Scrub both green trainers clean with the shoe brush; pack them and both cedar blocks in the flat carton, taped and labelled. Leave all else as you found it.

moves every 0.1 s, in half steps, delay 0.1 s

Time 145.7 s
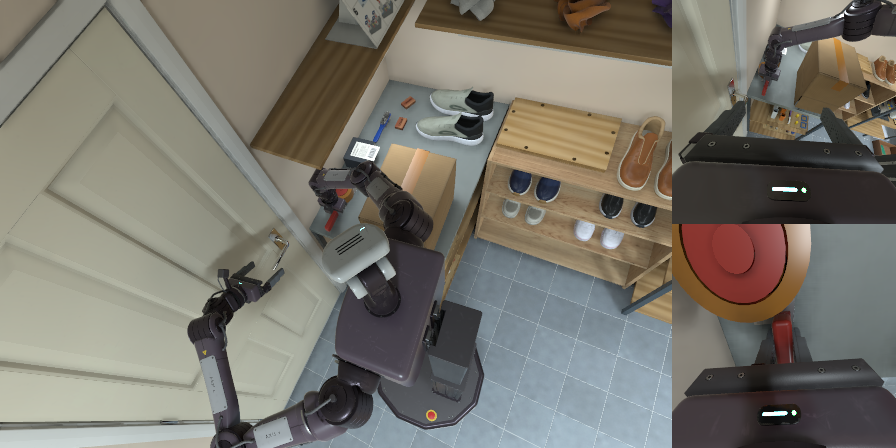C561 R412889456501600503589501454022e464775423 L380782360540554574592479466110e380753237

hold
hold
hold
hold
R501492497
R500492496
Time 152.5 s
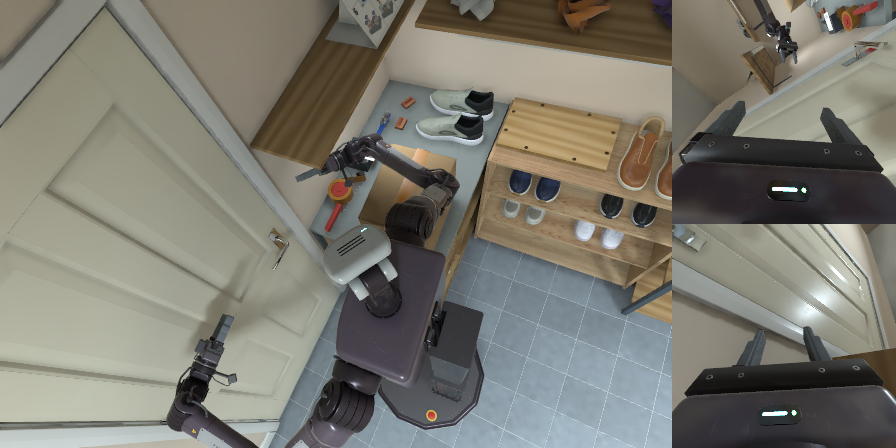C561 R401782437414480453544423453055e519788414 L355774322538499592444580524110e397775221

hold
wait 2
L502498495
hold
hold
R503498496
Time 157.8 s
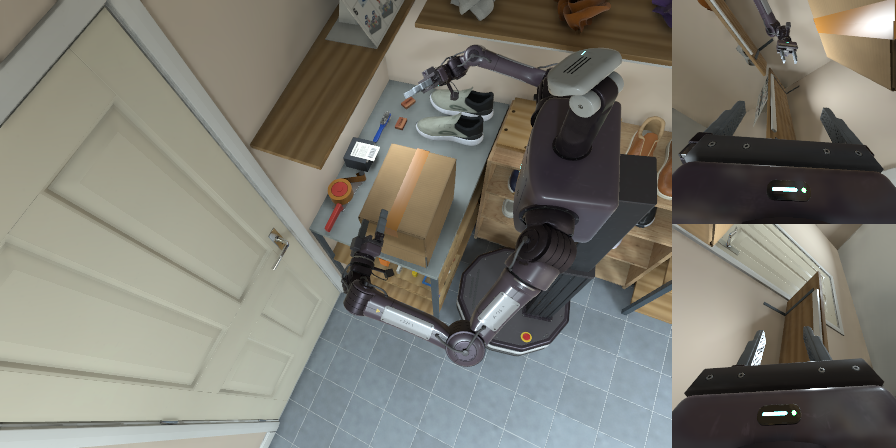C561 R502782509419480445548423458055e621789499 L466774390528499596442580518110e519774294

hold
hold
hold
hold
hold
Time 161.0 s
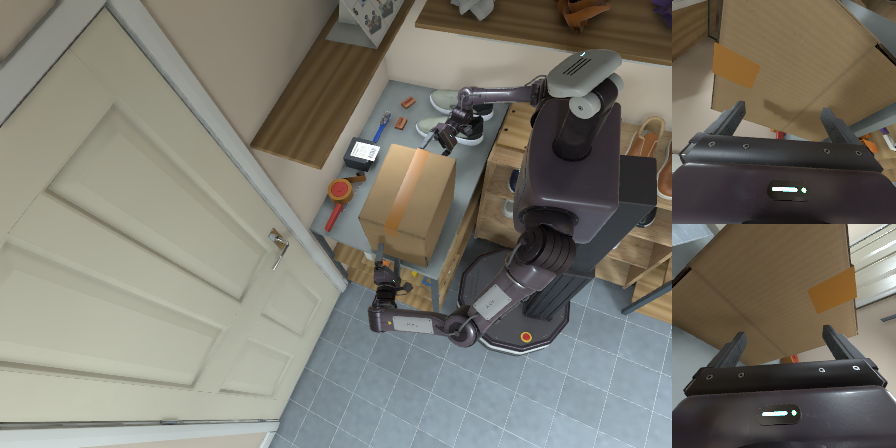C561 R513846482432514428462409518110e614794495 L469846389512514598538591482110e522790308

hold
R497498490 L507498508
R494498480 L512498518
R489498472 L517498527
R486498466 L518496533
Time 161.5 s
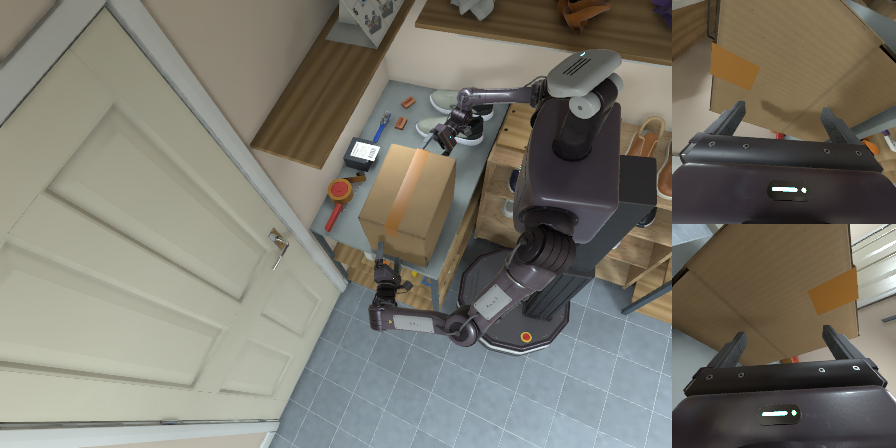C561 R512846481432514428462409518110e614795495 L470846391512514598538591482110e523791308

R487498468 L518498529
R491498475 L514498522
R494498480 L509498518
R497500486 L509498513
R499500485
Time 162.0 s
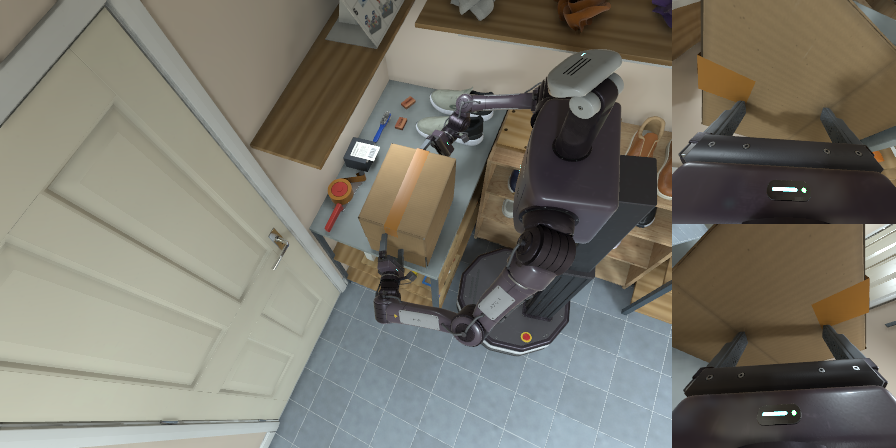C561 R509845474431514429462409518110e614798491 L473846397511515598538591482110e527794309

hold
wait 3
R499498485 L508496511
R499496485 L508494511
R499490485501498502500 L509488513503502501500
R499484485502498504500 L511482512505502504500
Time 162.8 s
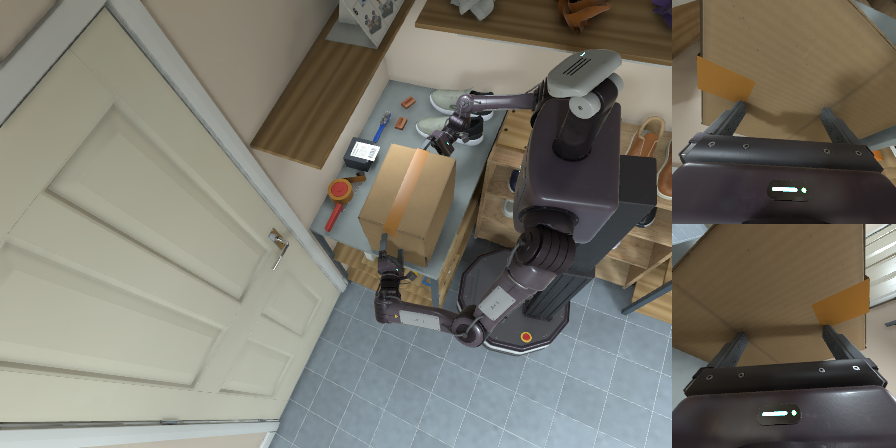C561 R509845474431514429463409518110e615798491 L473845397511515598538591482110e527795309

R499478485506496511500 L511476512507502510500
R499474485509496516500 L511470512510502515500
R499470485509498518500 L509468513510504519500
R500470484509498520500 L507466512511504521500
R500470484510496522500 L508468511511504521500
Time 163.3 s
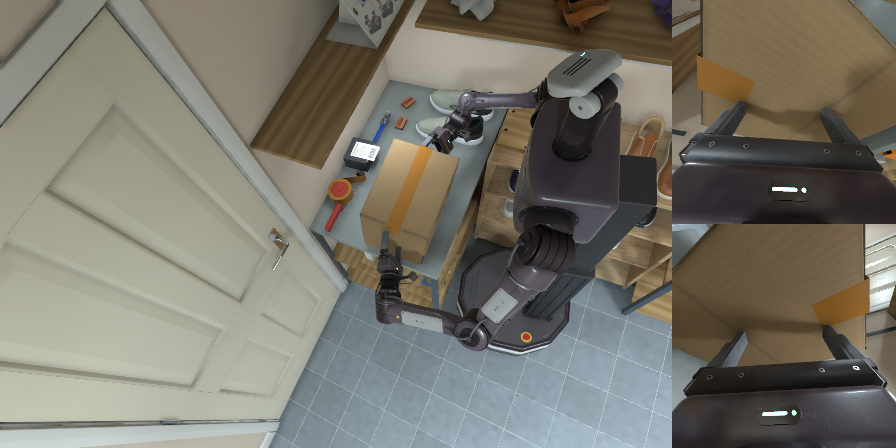C561 R509839474430509430475404512110e617797490 L473839397510510599525596487110e529794306

R499470485512496523500 L509470513514504522500
R499476485512496523500 L509474513514504522500
R499482485512496523500 L508478511512506523500
R499488485513496525500 L508484511513508525500
R499494485514496526500 L507492512514508526500
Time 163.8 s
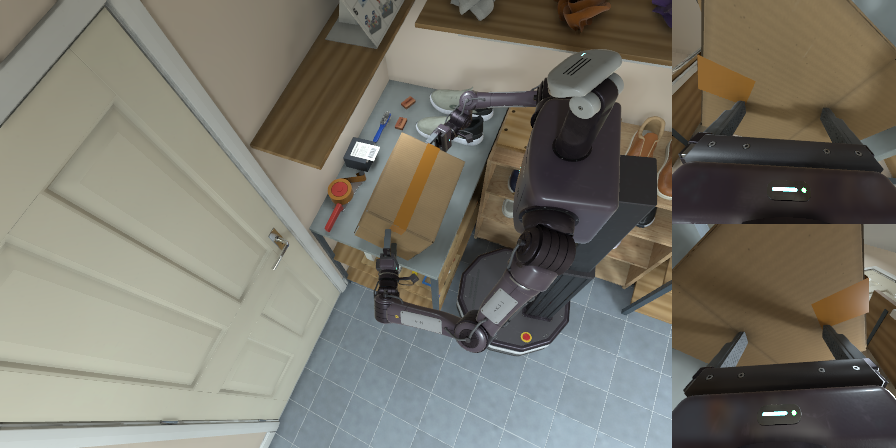C561 R509833474430501429496400502110e619796491 L473833397512502599504600498110e529793305

R499496485514494526500 L508494514514508526500
R499498485516494525500 L508496514514508526500
R499498485517494527500 L509496513515508528500
R499498485517494527500 L509494513513508529500
R499498485517494527500 L509494513513510529500
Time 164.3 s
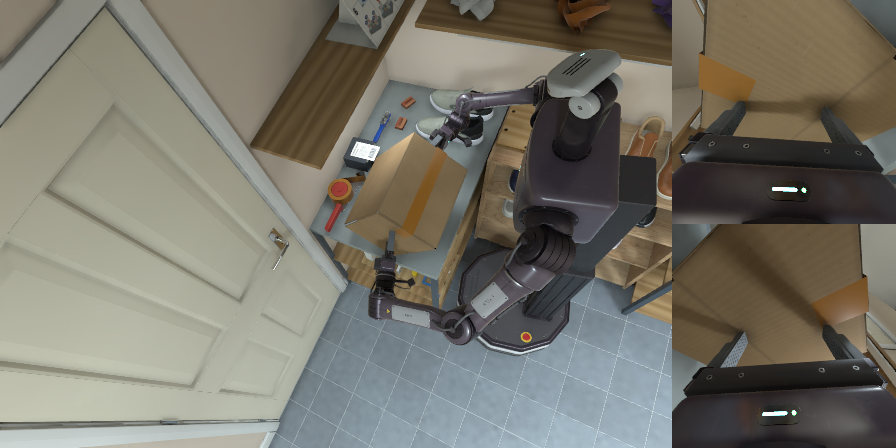C561 R510833473434493425523403489110e616794495 L472833398519493598478597511110e521789309

R499498485519492526500 L508496514512510530500
R497498486520492528500 L508494514513510532500
R497498486521492527500 L508496514513510532500
R498498483521492527500 L508494514511510533500
R497498486522492529500 L509494513510512535500
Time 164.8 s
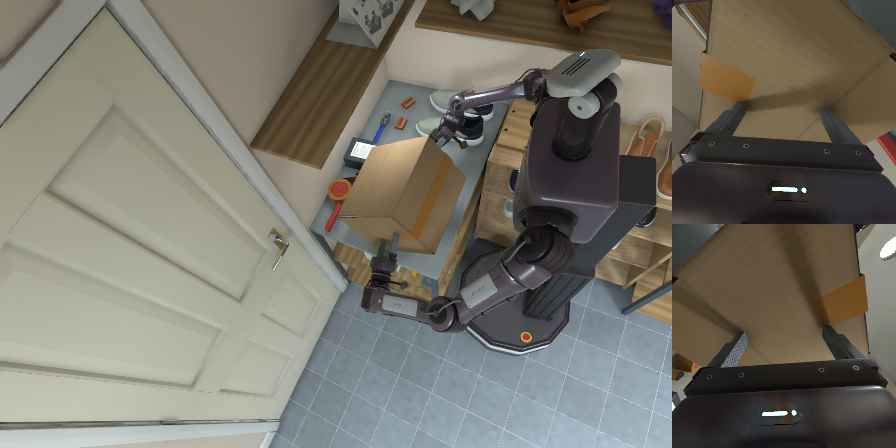C561 R510833473442490419548416476110e609790501 L472833398530490595452584524110e512783314

R497496486524492528500 L509496513510510535500
R497496486524494528500 L509496513510510535500
R497496486524494528500 L510496510510510535500
R496496484526494527500 L508494511510508535500
R495496487526494527500 L509494513508508536500
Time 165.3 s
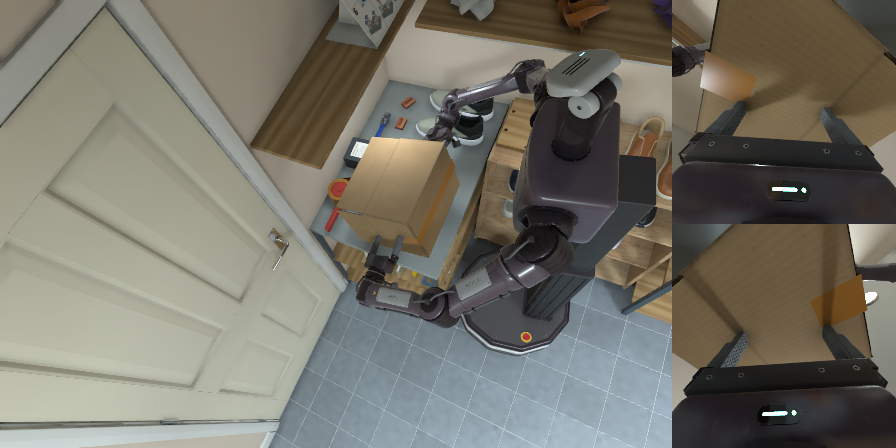C561 R510833472450494413570438464110e603784507 L472833398541494591430562536110e507777318

R495498487527494529500 L511494512508506536500
R495498487529494528500 L510496510509506538500
R495498487529496528500 L509498509506506537500
R498500488528498526500 L510496510506504537500
R498502488528498526500 L510502510506504537500
